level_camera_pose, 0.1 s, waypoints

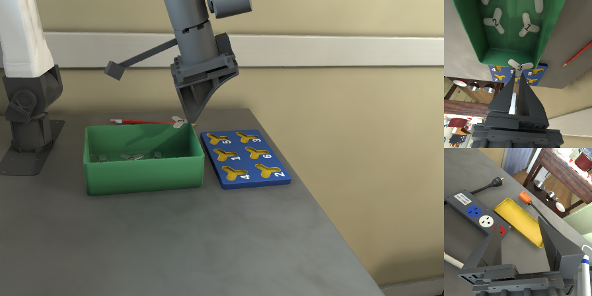R -14 255 6, 73 43 53, 67 -55 -50, 75. L -29 298 629, 32 95 4, -15 1 99, 11. Camera 389, 4 49 87, 100 -8 0
R496564252573543553567445450075 L493575407532595504485501599011

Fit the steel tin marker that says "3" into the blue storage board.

L504574416534594505483501599008
